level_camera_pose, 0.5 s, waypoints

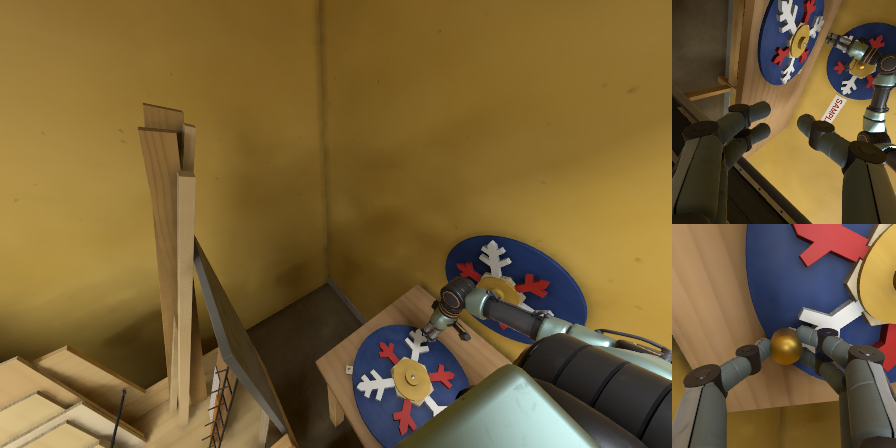R 334 763 356, 0 100 1, -87 1 -49, 20, tips 0 -19 145, 12 19 146, -12 19 147. L -79 601 -8, 78 53 33, 31 -79 53, 25, tips 0 21 145, 12 -20 147, -12 -20 147. Base. Head -26 39. Camera 1690, 0 63 78, 100 0 0
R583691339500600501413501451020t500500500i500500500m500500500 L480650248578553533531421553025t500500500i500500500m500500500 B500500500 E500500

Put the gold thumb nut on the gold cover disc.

R567691320500600500498500400005t500513496i500491497m500489496 E501500
